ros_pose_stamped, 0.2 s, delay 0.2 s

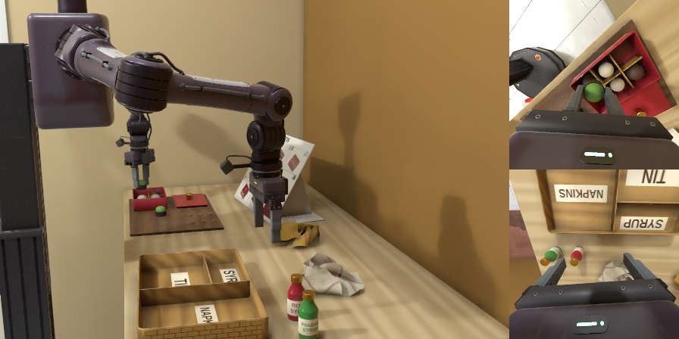R 430 -401 187, 0 0 -100, 0 100 0, 110. L 249 538 102, 0 -1 -100, 76 65 0, 39. Base. Camera 58 -1581 573, 28 94 -20, 96 -28 -1
right_pose: {position: {x: 0.4302, y: -0.4011, z: 0.1871}, orientation: {x: 0.000, y: -1.000, z: 0.002, w: 0.000}}
right_gripper: {position: 0.1100}
left_pose: {position: {x: 0.2490, y: 0.5384, z: 0.1024}, orientation: {x: 0.417, y: 0.909, z: -0.003, w: 0.003}}
left_gripper: {position: 0.0388}
base: {forward: 0.0000, left: 0.0000, turn_left: 0.000}

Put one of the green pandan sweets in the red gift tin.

right_pose: {position: {x: 0.4301, y: -0.4010, z: 0.1872}, orientation: {x: -0.001, y: -1.000, z: 0.002, w: 0.000}}
left_pose: {position: {x: 0.2558, y: 0.6140, z: 0.0976}, orientation: {x: 0.417, y: 0.909, z: -0.001, w: 0.003}}
left_gripper: {position: 0.0368}
